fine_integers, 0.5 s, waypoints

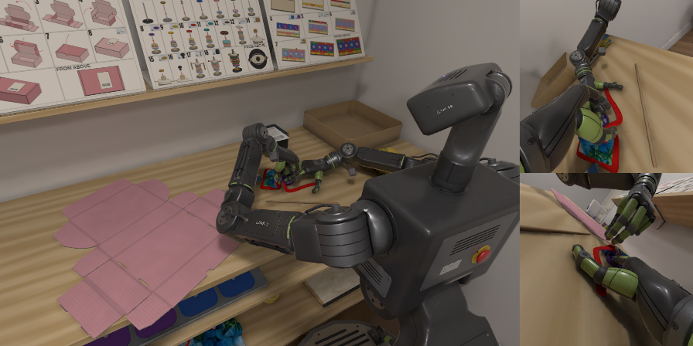R 549 -14 716, 9 46 -88, 16 87 47, 65, tips 104 55 70, 24 129 111, 4 140 114, -15 129 111, -33 116 93. L 508 70 804, 0 -7 -100, 4 100 -7, 36, tips 15 -20 125, 21 -71 126, 4 -71 125, -10 -38 58, -21 -38 55. Base. Camera -291 546 1466, 75 -34 -57, -40 -91 2
54926,-1352,71554,2810,29863,7409,6462,10413,5492,6978,2364,12932,11123,405,13977,11397,-1509,12925,11104,-3300,11566,9349,50762,7021,80443,562,31370,-1084,3644,1470,-1993,12457,2089,-7148,12555,419,-7126,12525,-1008,-3761,5839,-2124,-3752,5478,0,0,0

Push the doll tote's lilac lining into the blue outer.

54881,-1350,71319,2787,29925,7205,9600,12263,137,3142,2329,12627,11358,403,13933,11412,-1503,12833,11166,-3311,11549,9364,50772,7024,80434,563,31371,-1087,3637,1496,-2056,12450,2093,-7212,12532,415,-7135,12531,-1030,-3755,5853,-2012,-3678,5548,-9,-7,-1
